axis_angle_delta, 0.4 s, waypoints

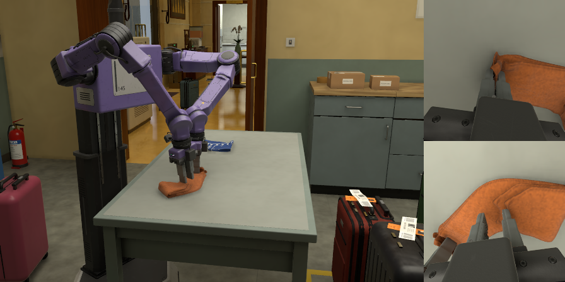R 455 -55 180, 0 15 -99, -3 -99 -15, 26. L 386 77 159, 0 0 -100, 56 -83 1, 6. Base. Camera 1386 -1075 682, -60 76 -26, 78 62 0

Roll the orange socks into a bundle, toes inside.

right position: 0.1 1.8 5.1; rotation: 1.00 -0.09 0.00 3.2
left position: 0.0 0.0 -0.2; rotation: 0.41 0.87 0.28 0.2; gripper: 0.8
base: 0.0 0.0 0.0
